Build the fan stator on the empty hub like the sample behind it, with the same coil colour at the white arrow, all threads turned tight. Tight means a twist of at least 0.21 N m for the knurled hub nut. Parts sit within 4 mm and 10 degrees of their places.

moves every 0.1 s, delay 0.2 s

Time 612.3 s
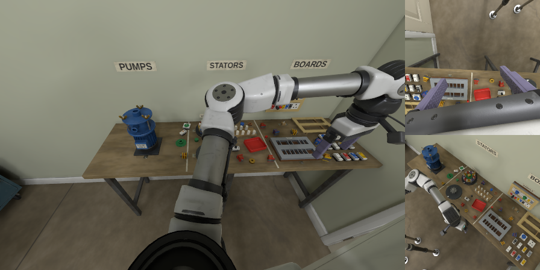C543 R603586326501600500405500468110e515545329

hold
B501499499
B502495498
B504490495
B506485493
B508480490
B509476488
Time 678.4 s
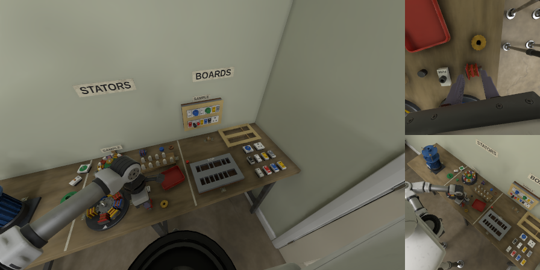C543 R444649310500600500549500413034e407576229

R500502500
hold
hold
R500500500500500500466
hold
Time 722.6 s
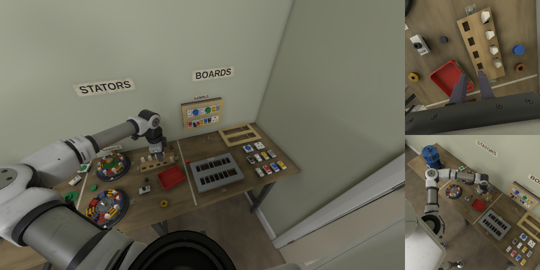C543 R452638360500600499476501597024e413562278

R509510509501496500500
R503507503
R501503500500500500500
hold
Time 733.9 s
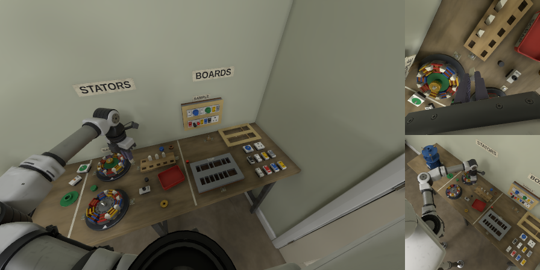C543 R412632352500600500598500482011e407570260

R486499477500451500500
R486499478500451500500
R486500477500450500500
R486500477500450500500
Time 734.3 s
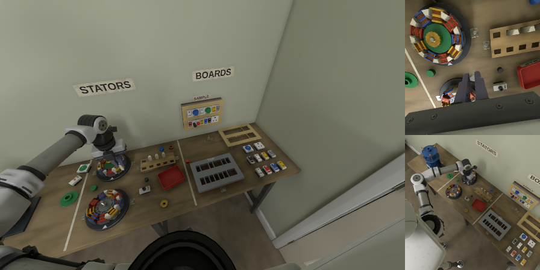C543 R407632342500600500589500546011e406569252

R486499477500450500500
R486499477500451500500
R486500476499451500500e502497478
R486500476499450500500e503496478
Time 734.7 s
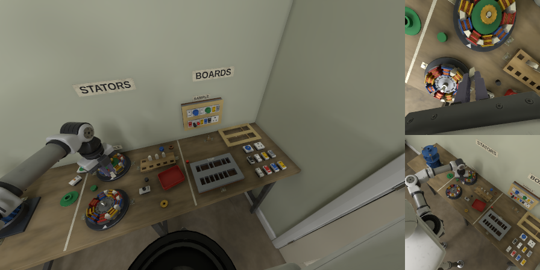C543 R401632332500600501533499594011e406566242

R486500477500451501500e503496480
R487501478500452501500e503496482
R488503480500455500500e503497484
R490506483500464500500e503498486
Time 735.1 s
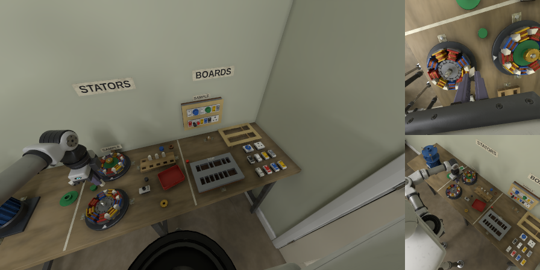C543 R395631322500600500460500592011e408564233

R492509487500473500500
R495509493500484500500
R498508497500493500500
R500505499
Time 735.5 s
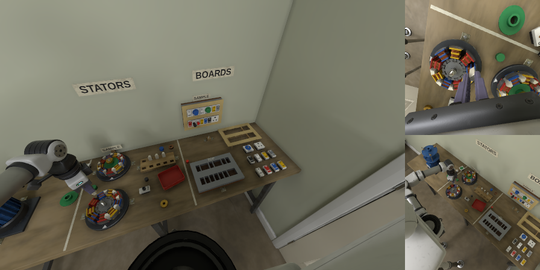C543 R391634314500600500418500557011e409563227

hold
R500500500500500500500
hold
R500501500
R501505500
R502511500
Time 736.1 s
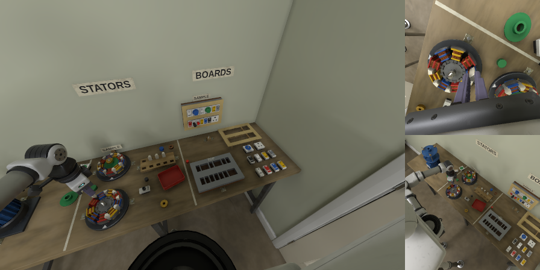C543 R390636314500600500414500551011e409564226

R501516501
R500518501
R500516500499499500500
R500513500
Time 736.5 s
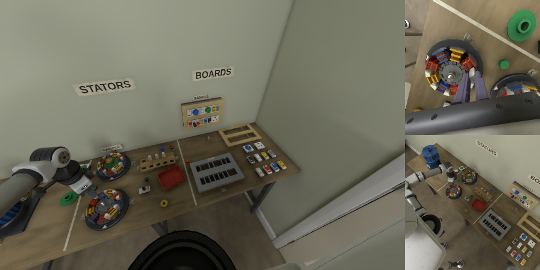C543 R391640314500600500414500551011e408566227

R501507500500500500500
hold
hold
hold
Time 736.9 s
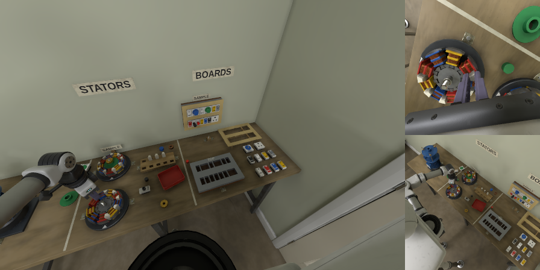C543 R391646314500600500414500551011e408569227

R500500500500500500513
hold
hold
hold
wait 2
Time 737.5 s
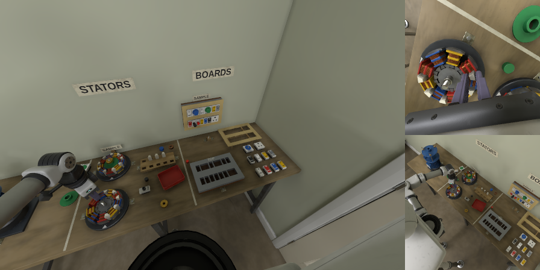C543 R391646314500600500414500551023e408569227

R499497500
R499491500
R502483503500501500500
R506477508500503500500
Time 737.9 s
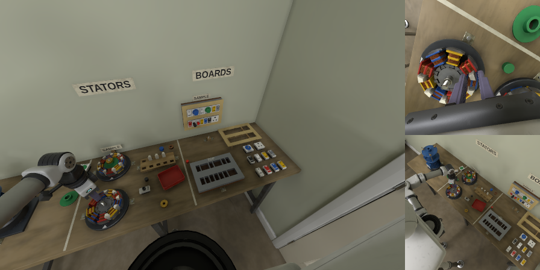C543 R391645314500600500414500551024e408568227

R511477516500506500500
R518482525500509500500
R524490534500512500500
R529498541500515500500
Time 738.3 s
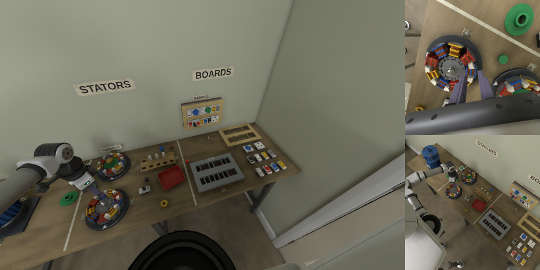C543 R393637317500600500416500555024e408564230

R532503545500516500500
R533504546500517500500
R533504545500517500500
R533504545500517500500
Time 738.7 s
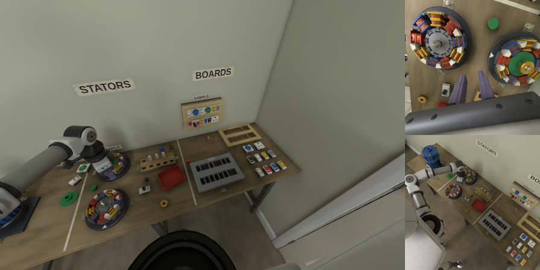C543 R405635334500600500430500571024e407563245

R532505545501516500500
R531506544501516500500
R527508538500514500500
R522511530500511500500
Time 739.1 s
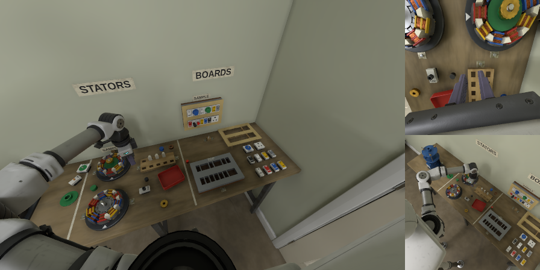C543 R421637357500600500453500588024e410567271

R514512519501507500500
R507510510501503500500
R503506504500501500500
R501503501
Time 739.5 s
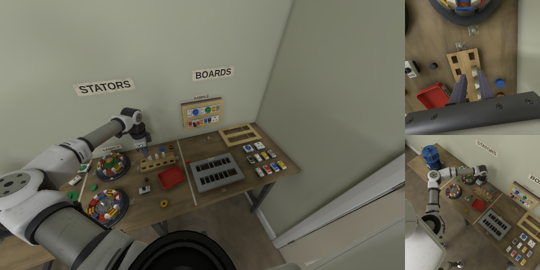C543 R429641368500600500466500594024e412569280

hold
hold
hold
hold
R501506499
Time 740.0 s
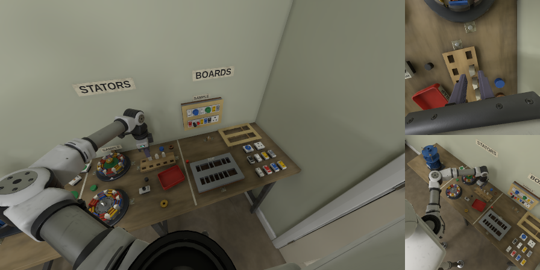C543 R430643369500600500467500594024e413570282

R501512499500501500500e499510499
R501514500
R501511500
R500506500
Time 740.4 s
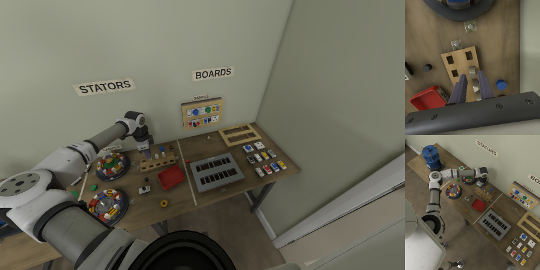C543 R430646369500600500467500595024e413572282

R500502500
hold
hold
R500500500500500500476
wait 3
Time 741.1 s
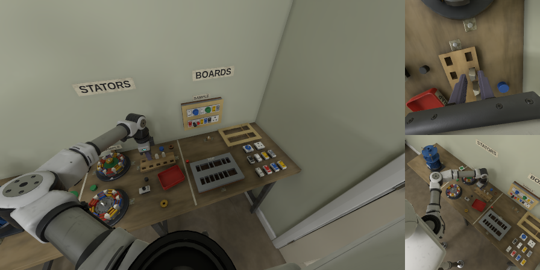C543 R430648369500600500467500595024e413574282

hold
hold
R500496500
R500490500
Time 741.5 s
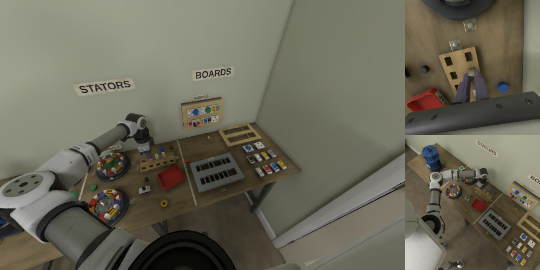C543 R430648369500600500467500595011e413574282

R499481499500501500500
R498471497500502500500
R493466490500507500500
R487468481500515499500
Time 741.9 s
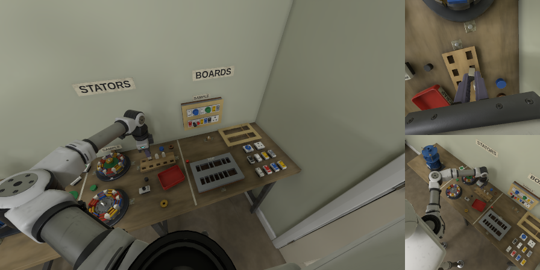C543 R430642368500600500468500595011e413572281

R481477470500523499500
R474488461500531500500
R470495455499536500500
R468498452499538499500
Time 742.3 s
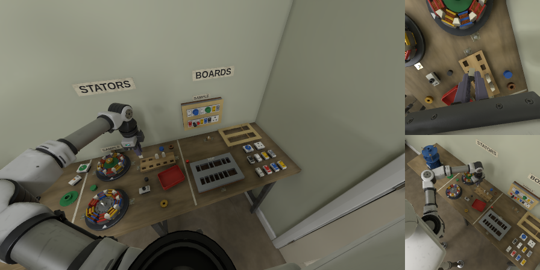C543 R423630358500600500495500600011e410565271

R468500451500539499500
R468500450500540500500
R468499451500540500500
R468499451500539500500e503507452
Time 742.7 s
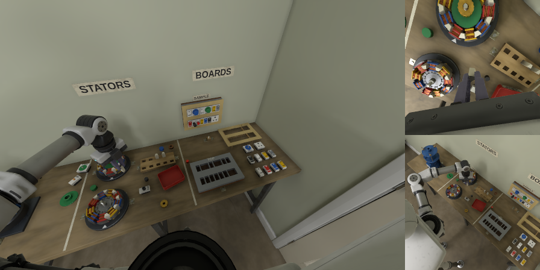C543 R408630334500600500557500582011e406565244

R469501452499538500500e505509456
R471504455499536500500e507506461
R476508463500530500500e507506469
R482511473500522500500e506507476
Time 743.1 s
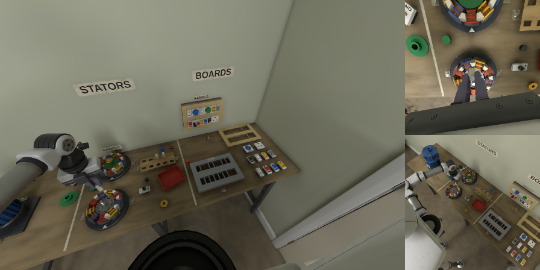C543 R396630316500600500590500545011e408568228

R489513484500514500500e503508488
R495512493500507500500
R498508497
hold
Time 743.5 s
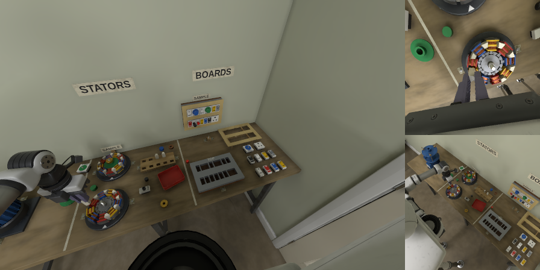C543 R389635305500600501599500517011e410571218

hold
hold
R500506500500500502500
R499511499501500503500
R499516499501500502500
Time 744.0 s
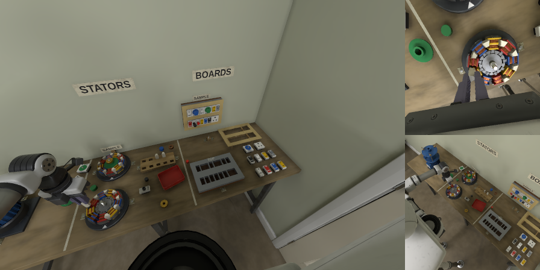C543 R389636305500600501599500516011e411572217

R500518500500500501500
R500517501
R500513500
R500507499
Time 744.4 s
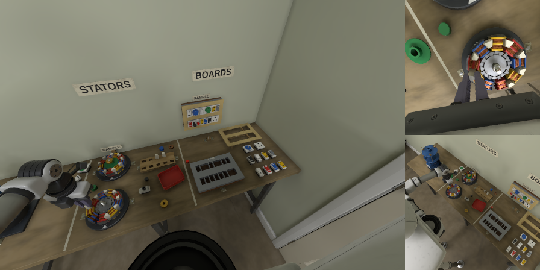C543 R389643305497600501599503516011e411575217

hold
R500501500
hold
R500501500500500500513
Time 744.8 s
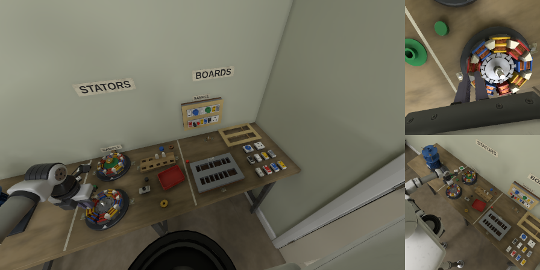C543 R389646304497600501599503516011e410576216

hold
hold
hold
R500500500
R500494500
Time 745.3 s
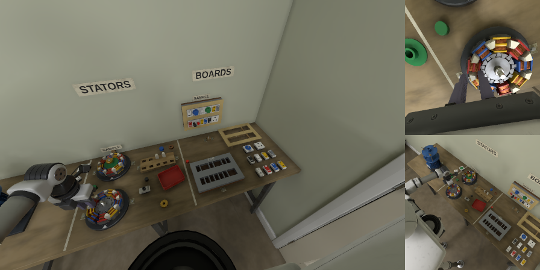C543 R389646304497600501599503516024e410576216

R501487501
R504480506500503500500
R508476512500507500500
R516479522500513500500
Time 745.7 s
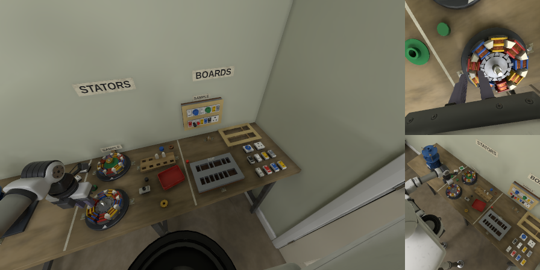C543 R389642305497600501599503516024e411575216

R523485531500519499500
R530493539499524499500
R533500545499526500500
R535504547500528499500
